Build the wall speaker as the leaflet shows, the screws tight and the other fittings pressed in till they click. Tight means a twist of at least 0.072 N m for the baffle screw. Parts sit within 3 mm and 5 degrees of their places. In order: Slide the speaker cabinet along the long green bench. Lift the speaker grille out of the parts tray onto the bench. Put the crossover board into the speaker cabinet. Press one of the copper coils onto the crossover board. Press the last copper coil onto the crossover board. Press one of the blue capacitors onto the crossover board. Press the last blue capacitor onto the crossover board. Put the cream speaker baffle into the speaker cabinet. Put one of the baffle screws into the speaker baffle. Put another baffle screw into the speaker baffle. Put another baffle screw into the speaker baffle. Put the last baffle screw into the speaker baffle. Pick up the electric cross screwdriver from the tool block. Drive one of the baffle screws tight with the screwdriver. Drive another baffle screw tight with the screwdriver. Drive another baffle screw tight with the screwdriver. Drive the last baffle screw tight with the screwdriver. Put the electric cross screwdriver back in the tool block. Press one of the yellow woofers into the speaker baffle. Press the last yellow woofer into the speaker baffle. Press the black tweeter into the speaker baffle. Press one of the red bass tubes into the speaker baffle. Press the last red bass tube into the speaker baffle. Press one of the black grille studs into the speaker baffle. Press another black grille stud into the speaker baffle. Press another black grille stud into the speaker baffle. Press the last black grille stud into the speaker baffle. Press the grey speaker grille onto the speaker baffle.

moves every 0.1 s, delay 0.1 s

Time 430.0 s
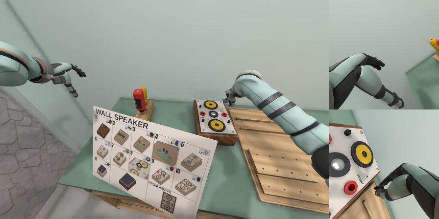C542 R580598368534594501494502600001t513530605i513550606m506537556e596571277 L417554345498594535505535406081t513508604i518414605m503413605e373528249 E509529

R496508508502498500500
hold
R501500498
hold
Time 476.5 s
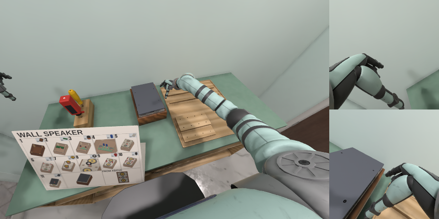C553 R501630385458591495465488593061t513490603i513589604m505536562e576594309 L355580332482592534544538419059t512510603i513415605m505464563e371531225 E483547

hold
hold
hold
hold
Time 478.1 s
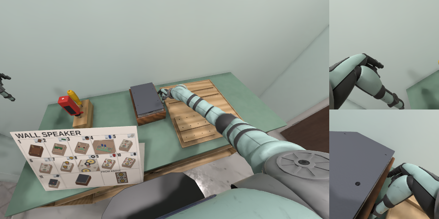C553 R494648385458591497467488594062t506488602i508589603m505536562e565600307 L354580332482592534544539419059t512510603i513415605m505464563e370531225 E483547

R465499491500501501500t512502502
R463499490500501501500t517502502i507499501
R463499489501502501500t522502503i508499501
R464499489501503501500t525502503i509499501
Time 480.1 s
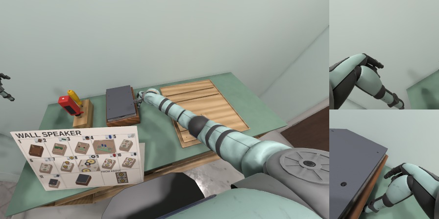C553 R461647378458591502478488597050t518495605i513579605m505536562e539601304 L354580331482592534544538419059t512510603i513415605m505464563e371531224 E483547

R533484488503494499500i500495500e540510498 L505492496
R537482478505488498500t499504499i500494500 L504492496
R537481469506485497500t499504500i500495500 L503493496
R536480466507484496500t500504500i500495500 L502494496
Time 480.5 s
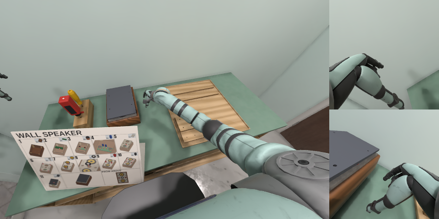C553 R474641373460592503469483593043t513499605i513573605m505536562e556606302 L355578330482592534544538419059t512510603i513415605m505464563e371530223 E483547

R533482465507483496500t500505500i500495500 L501495496
R530486463506482496500i500495500 L502495496
R526489462506482496500t500504500i500495500 L502494496
R522491461507483496500t500504500i500495500 L502493497
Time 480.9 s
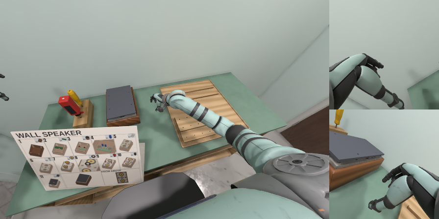C553 R489634358465594504446476580034t513505605i513567605m505536562e579606298 L355576328482592534544538419059t512510603i513415605m505464563e371530221 E483547

R517493459507483496500t500504500i500495500 L502493497
R514496458506483496500t500504500i500495500 L502494496
R510498456506483496500t500505500i500495500 L502495496
R507501455507483496500t500505500i500495500
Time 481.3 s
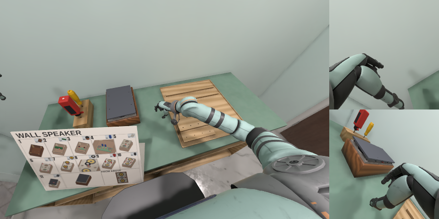C553 R497631340470595507426472561027t513509605i513561605m505536562e594601292 L355574327482592534544538419059t512510603i513415605m505464563e370529220 E483547

R506502455507483496500t500505500i500495500
R505502455506483496500t500505500i500495500
R505502455506483496500t500505500i500495500
R505503455507483496500t500505500i500495500
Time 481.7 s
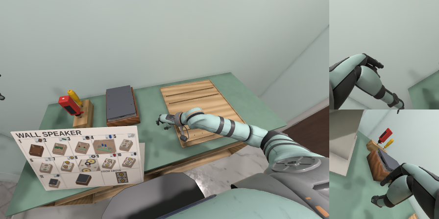C553 R499632321473596510412471537018t513515605i513555605m506536562e602599288 L355573327482592534544538419059t512510603i513415605m505464563e370529220 E483547

R504502461506485497500t500505500i501495500
R503501469504488498500t500505500i501495500
R502501480502492498500t500505500i501495500
Rt500505500i501495500
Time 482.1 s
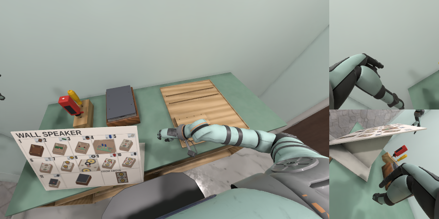C553 R501633304475596514405473515009t513521605i514549606m506536562e607597285 L355573327482592534544538419059t512510603i513415605m505464563e370529220 E483547

Rt499505500i500495500
Rt500506500
Rt500506500i500497499
Rt500506500 L501498499 B496500500
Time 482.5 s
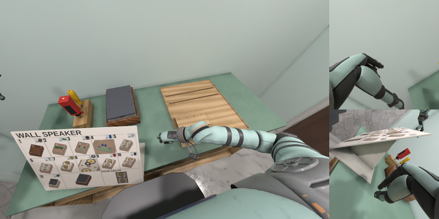C553 R501634303476596514404474512000t513527605i514543606m506536562e607596285 L355573327482592534544538419059t512510603i513415605m505464563e371529220 E483547

Rt500506500 B485500500
Rt500506500 B470500500
Rt500503499i500501500 B457500500
B448500500
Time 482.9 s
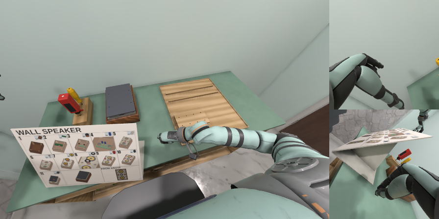C553 R502634301476596513404475512000t513531606i514541605m506536562e608596281 L356574326482593533544538418059t512510603i513415605m505464563e372528216 E483547

Ri500501500 B446500500
Rt500504499i499500500 B450500500
Rt500505499i500499500 B458500500
Rt500505499m500500499 B471500500
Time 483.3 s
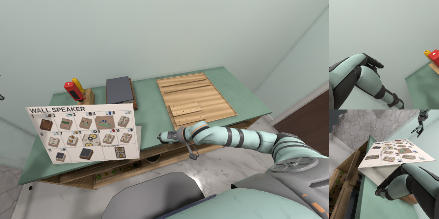C552 R501633303476596514404474511000t512531605i514541605m506536562e606597287 L355572327482592535544539419059t512510603i513415605m505464563e370529222 E483547

Rt501506498i501496499m500500498 B487500500
Rm500500498
Rm500500498
Rm500500498
